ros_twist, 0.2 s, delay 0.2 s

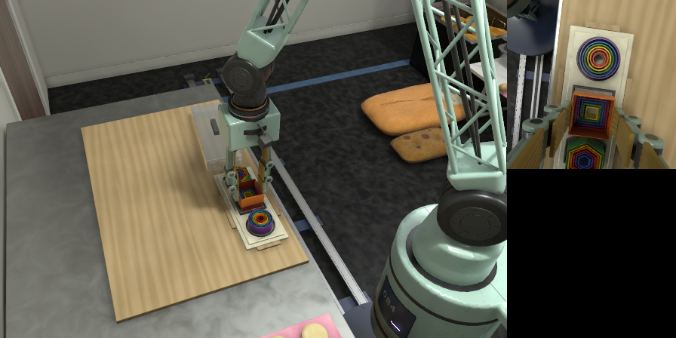R 391 -337 85, 0 0 -100, 100 0 0, 59. Base. Camera 683 443 925, -27 -68 -68, -93 35 1

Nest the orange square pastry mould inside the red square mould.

twist: {linear: {x: 0.002, y: 0.000, z: -0.035}, angular: {x: 0.00, y: 0.00, z: 0.00}}
gripper: {position: 0.049}
cmd_vel: {linear: {x: 0.000, y: 0.000}, angular: {z: 0.00}}
